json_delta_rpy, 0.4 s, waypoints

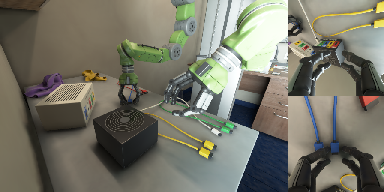R 472 -242 18, 9 11 -99, -75 67 0, 30, tips 19 -23 147, 18 24 147, -18 23 146, -18 -23 146. L 573 74 144, 34 -51 -79, 31 85 -42, 27, tips 19 22 146, 18 -22 146, -18 -22 146, -18 22 146. Base. Camera 872 231 325, -67 -62 -41, -68 74 -2

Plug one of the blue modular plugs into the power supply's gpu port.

{"right": {"position": {"x": -0.5, "y": 0.2, "z": -3.7}, "rotation": {"roll": 0.0, "pitch": -0.1, "yaw": 0.0}, "grip": 0.01, "thumb": {"thumb_x": 0.0, "thumb_y": 14.1, "thumb_z": -4.5}, "index": {"index_x": 0.0, "index_y": -19.6, "index_z": -6.3}, "middle": {"middle_x": 0.0, "middle_y": -18.5, "middle_z": -6.1}, "ring": {"ring_x": 0.0, "ring_y": 18.5, "ring_z": -6.1}}, "left": {"position": {"x": 0.2, "y": 0.0, "z": 0.3}, "index": {"index_x": 0.0, "index_y": 0.1, "index_z": 0.0}, "middle": {"middle_x": 0.0, "middle_y": 0.1, "middle_z": -0.3}, "ring": {"ring_x": 0.0, "ring_y": 0.1, "ring_z": -0.2}}, "base": {"forward": 0.0, "left": -0.1, "turn_left": 0.0}}
